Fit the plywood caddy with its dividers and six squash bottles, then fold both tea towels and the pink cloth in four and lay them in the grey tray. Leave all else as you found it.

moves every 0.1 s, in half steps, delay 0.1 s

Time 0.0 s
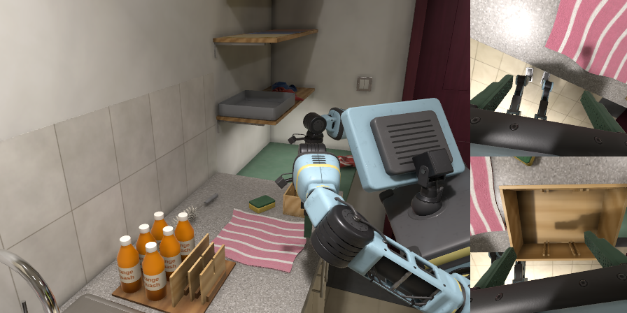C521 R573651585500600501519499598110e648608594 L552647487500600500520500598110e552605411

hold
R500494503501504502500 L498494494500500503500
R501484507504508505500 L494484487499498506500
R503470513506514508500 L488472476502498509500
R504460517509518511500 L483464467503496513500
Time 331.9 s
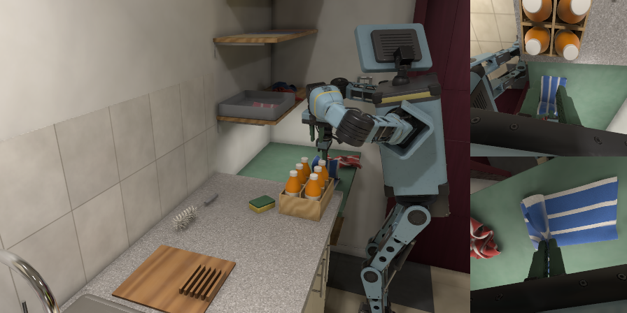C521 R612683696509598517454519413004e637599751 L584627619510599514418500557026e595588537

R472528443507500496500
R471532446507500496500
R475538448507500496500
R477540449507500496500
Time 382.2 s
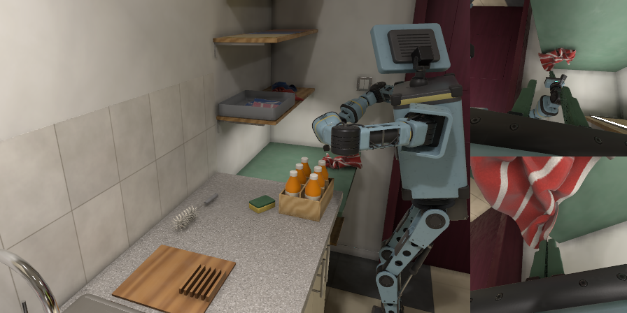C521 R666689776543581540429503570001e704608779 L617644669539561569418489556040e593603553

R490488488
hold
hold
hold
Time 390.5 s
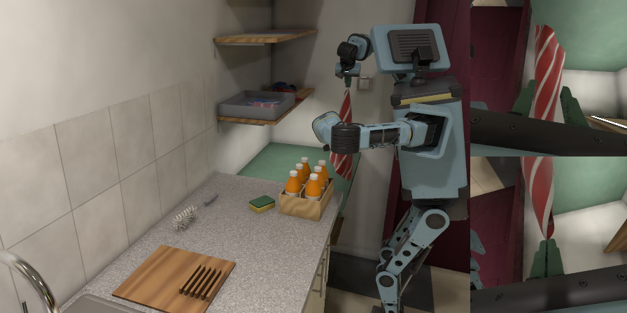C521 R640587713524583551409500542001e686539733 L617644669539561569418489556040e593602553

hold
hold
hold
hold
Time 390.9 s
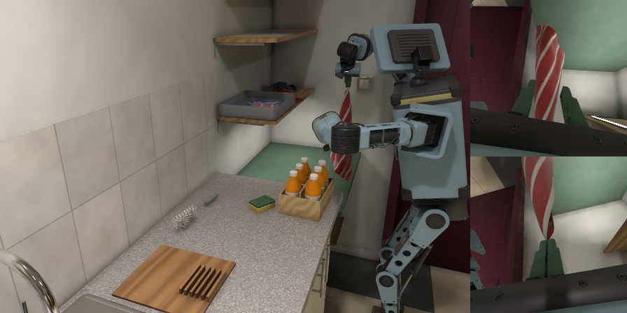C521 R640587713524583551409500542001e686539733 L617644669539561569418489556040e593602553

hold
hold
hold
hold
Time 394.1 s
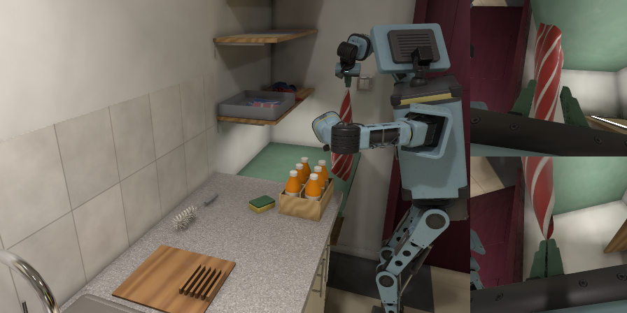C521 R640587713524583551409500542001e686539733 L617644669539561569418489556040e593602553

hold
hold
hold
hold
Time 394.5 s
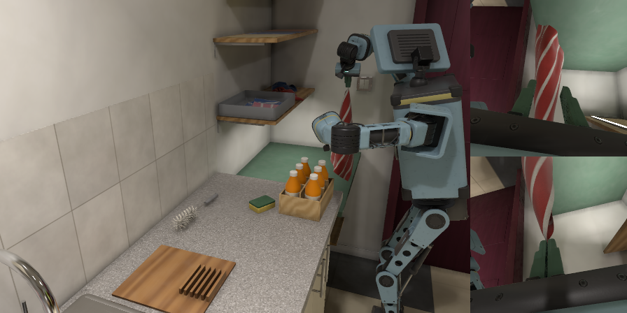C521 R640587713524583551409500542001e686539733 L617644669539561569418489556040e593602553

hold
hold
hold
hold
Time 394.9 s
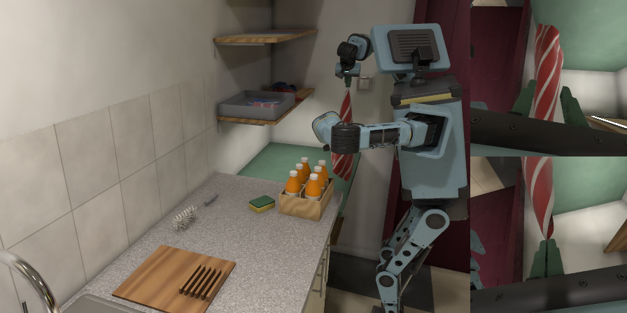C521 R640587713524583551409500542001e686539733 L617644669539561569418489556040e593602553

hold
hold
hold
hold
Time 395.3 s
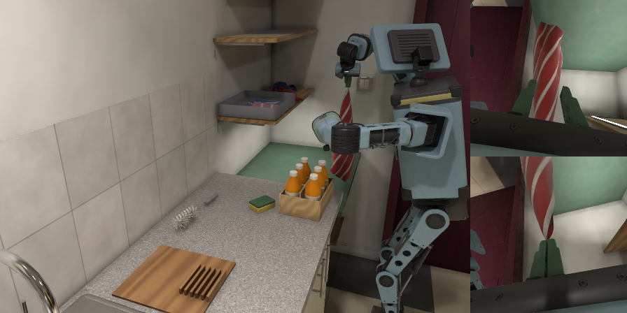C521 R640587713524583551409500542001e686539733 L617644669539561569418489556040e593602553

hold
hold
hold
hold
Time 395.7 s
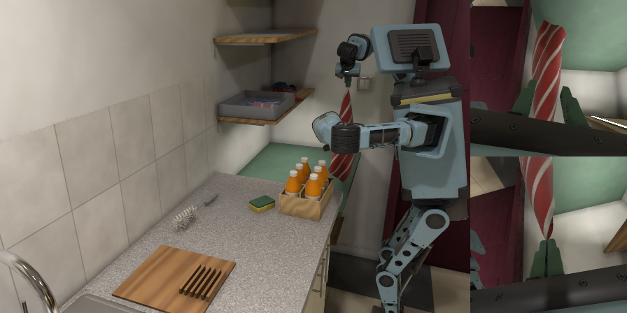C521 R640587713524583551409500542001e686539733 L617644669539561569418489556040e593602553

hold
hold
hold
hold
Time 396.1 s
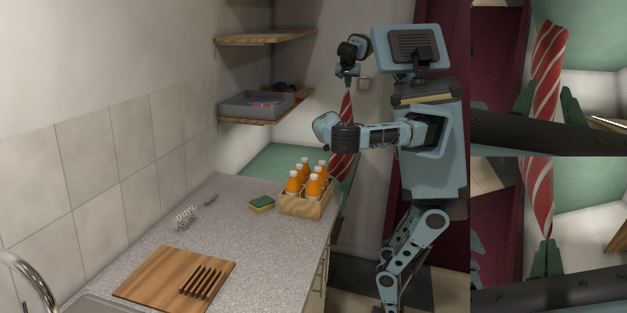C521 R640587713524583551409500542001e686539733 L617644669539561569418489556040e593602553

hold
hold
hold
hold
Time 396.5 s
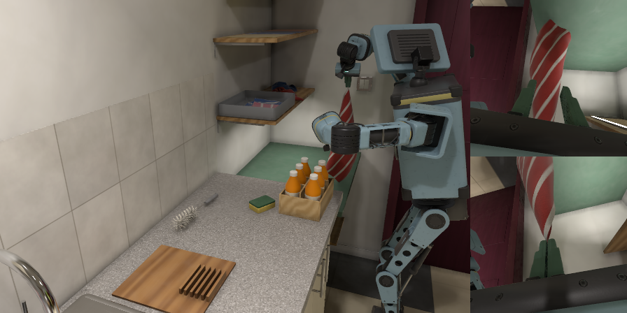C521 R640587713524583551409500542001e686539733 L617644669539561569418489556040e593602553

hold
hold
hold
hold
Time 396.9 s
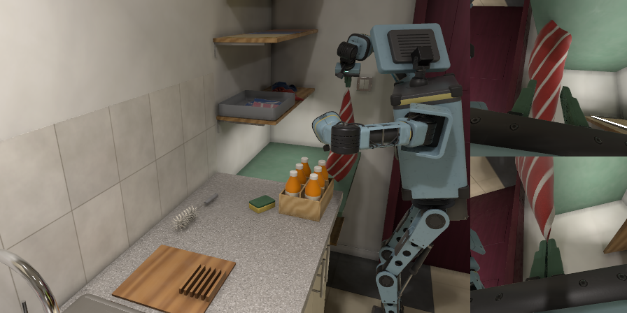C521 R640587713524583551409500542001e686539733 L617644669539561569418489556040e593602553

hold
hold
hold
hold
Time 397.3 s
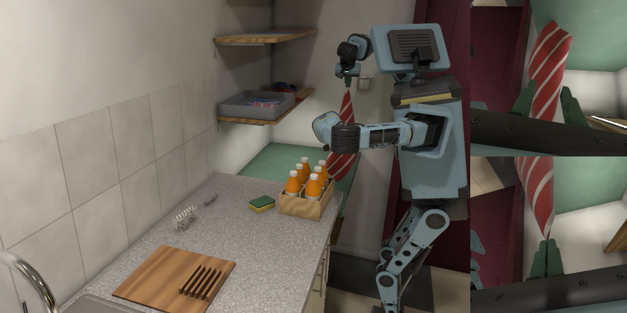C521 R640587713524583551409500542001e686539733 L617644669539561569418489556040e593602553

hold
R498500501498494501500 L500502500500502500500
R497500500498488501500 L498504501500504500500
R496500501497482500500 L497506503500506500500
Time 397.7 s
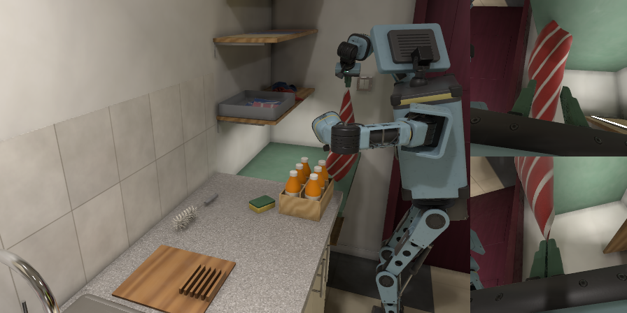C521 R639587713522583551408500539001e686539734 L617644669540561569418489557040e593603554

R493500501497476500500 L494508502499508498500
R493500501496472501500 L494508502499508498500
R492500499496472501500 L494508502500508500500
R492500499496472501500e510502512 L495508504500508500500
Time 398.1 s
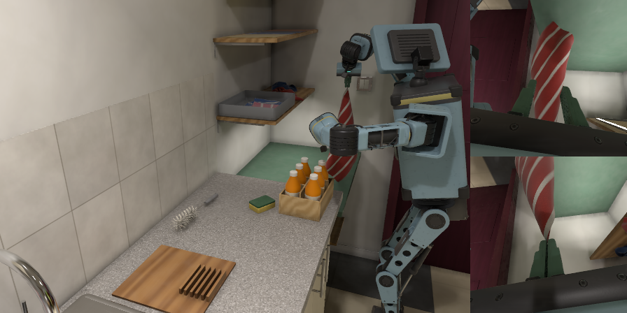C521 R638587713512585552402500522001e687541737 L616646669544561566422490561040e592605556

R492500499496470501500 L494508502499508498500
R493498501494470499500 L494508502499508498500
R493500501494470499500 L494510502497508500500
R492500499496472501500 L494510502498508501500
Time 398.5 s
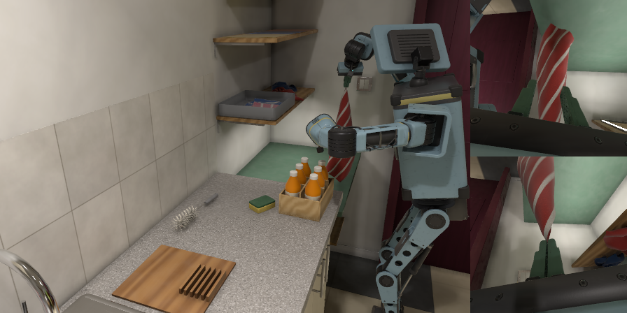C521 R636587713501586550400501500001e689542741 L614648670548561563425491566040e591607558

R492500499496472501500 L493508504500508500500
R492500499497470500500e510506515 L494508502499508498500
R493500498497470500500 L494510502499508498500
R495498497494472499500 L495510504500510500500
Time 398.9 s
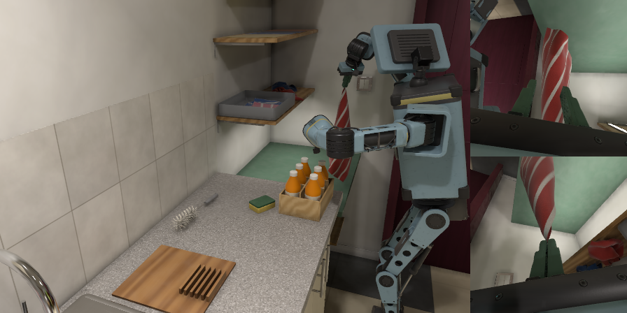C521 R634587713490588547402500478001e691544745 L613650670552561559429492570040e590609561

R495500497495472497500 L495508504500510500500
R495500497495470497500 L493508504499508498500
R495500497497470497500 L494510502499508498500
R495500497497472497500 L494510502500508500500
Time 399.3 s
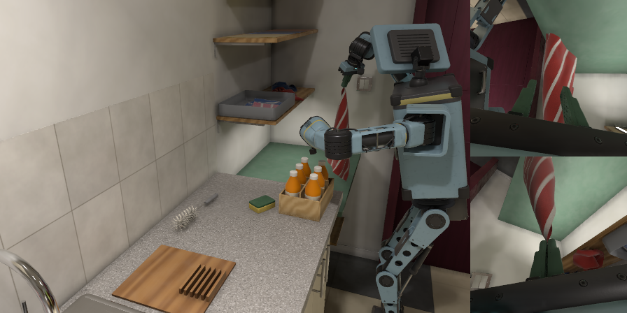C521 R633587712482590540410501457001e692546749 L612651671557561555434493575040e590611564

R496500495496472498500e510508515 L494508502500508500500
R496500495495470497500 L494508502499508498500
R496500495496470495500 L495510504497508500500
R496502495497470497500 L497510503497508500500
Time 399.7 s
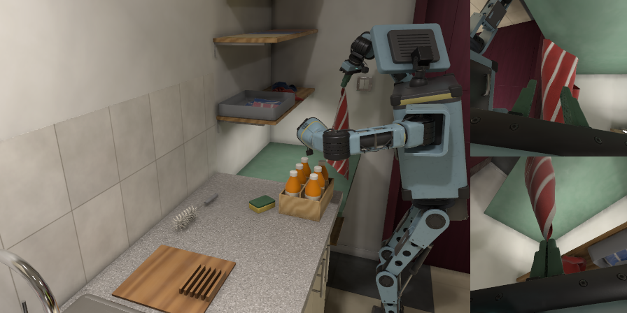C521 R632587711476591533421501439001e693549752 L611653672560561551439493579040e589613567

R496498495496472498500 L495510504500508500500
R496498495495472497500 L495510504502508499500
R496500495496474498500 L497508503499508498500
R499500498499484498500 L498504501
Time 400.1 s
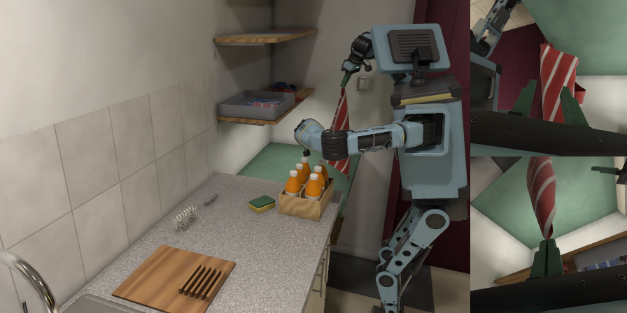C521 R632587710471592525436501423001e693552756 L610656672564561548444494583040e589614571

L501502502500502500500
R500500497500498500500
hold
R500500500
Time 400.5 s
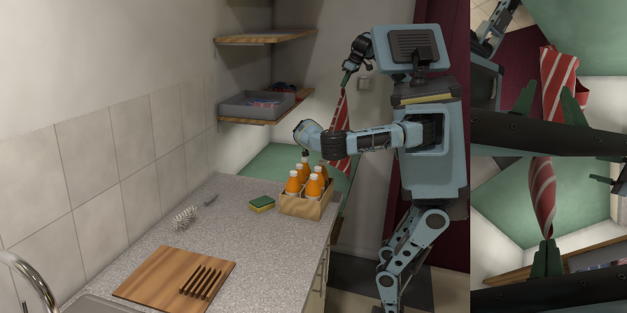C521 R631587710470593523440501420001e693553756 L610656672564561546445494584040e589614571

L498500501
R500500500499490498500e505500503 L498504501499502498500
R497500497497478497500 L497508503499506498500
R498500494496472495500 L498510504499508498500
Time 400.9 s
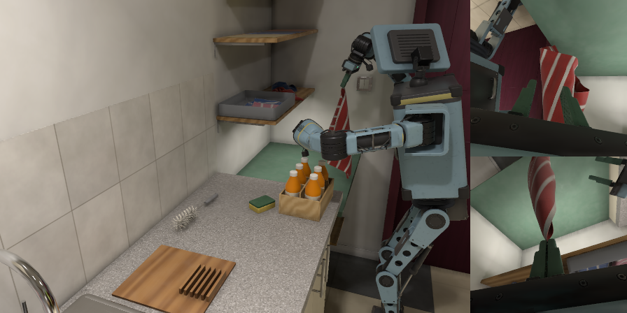C521 R631586710470593521444501417001e694553757 L609656673565561545446495584040e589615573

R498502494495470497500 L497510505499510498500
R501500492497470500500 L497508505500508500500
R504500489500470503500 L498508504500508500500
R504502486500470503500 L498510504499508498500
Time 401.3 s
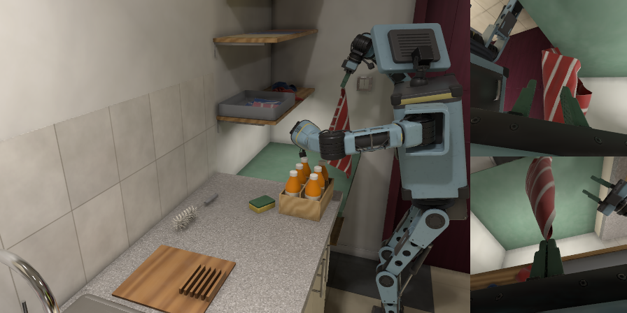C521 R631587708467594512464500407001e694557760 L609658674568560541452496587040e589616577

R504502486500470503500e508508509 L498510504500508497500
R504502486500470503500 L497510505500508497500
R506502485500472503500 L498510504499510498500
R506500485500472503500 L498508504499508498500
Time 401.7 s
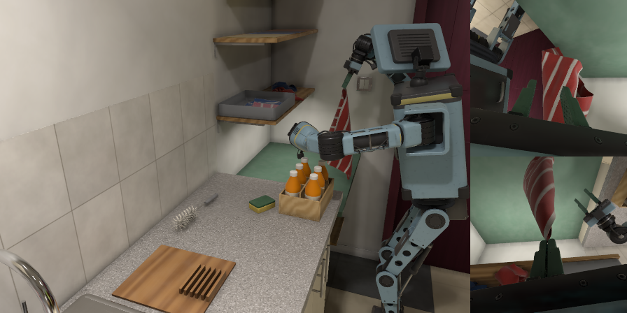C521 R632587705463593505485499401001e695559762 L608661675572559536457497590040e589618581

R506502485500470503500 L499510506499508498500
R506502485500470503500 L498510507499508498500
R506502485500470503500 L499510506500508500500
R507502487500470503500 L499510506500508500500
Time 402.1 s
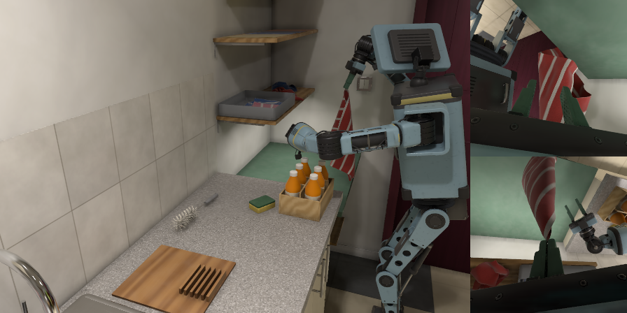C521 R633588702461592497507499400001e695562764 L608663676575559531463498593040e589619586

R507502487500472503500e504510507 L499512506499508498500
R507504484500472503500e504506505 L501512507499508498500
R509504482498470504500 L501512507499508498500
R510506481497470505500 L500508510500510500500
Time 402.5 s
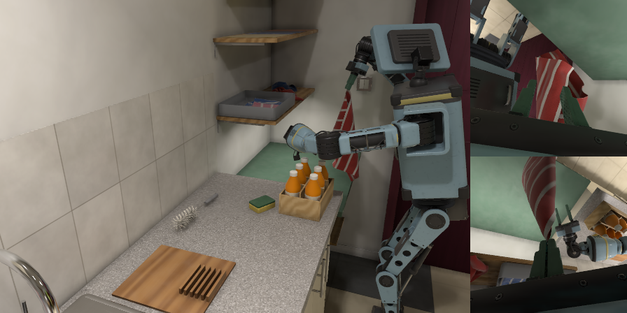C521 R635588698461591488529500404001e695565766 L608665677577558526469499595040e589621591

R513508481497472505500 L502510509500510500500
R515510480498472504500 L502512509499508498500
R513510481498470504500 L502512509499508498500e504498527
R512508483497474503500 L502510509500508500500e505496525
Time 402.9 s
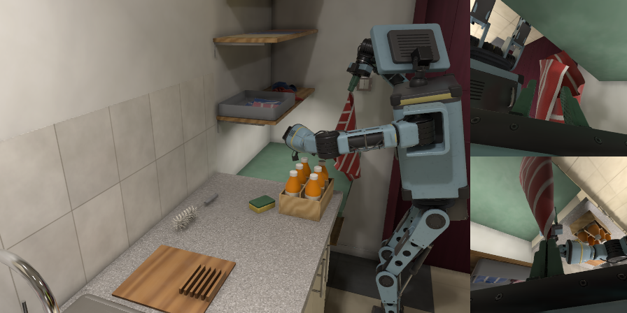C521 R638590694461590478549500413001e695569768 L608667679579557521475499597040e590622597

R510506487497478503500 L501506507500506500500
R508506488498484501500 L501506504499504498500
R505504491498488501500 L500504503
L501502502500502500500
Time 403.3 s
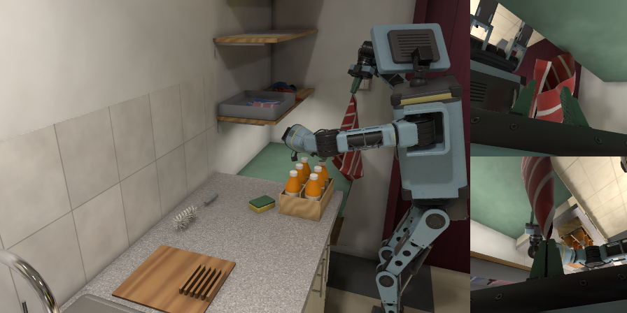C521 R640591691463589471561500421001e695571769 L609669681580557517479500598040e591622600

hold
L500500500
hold
R500500500
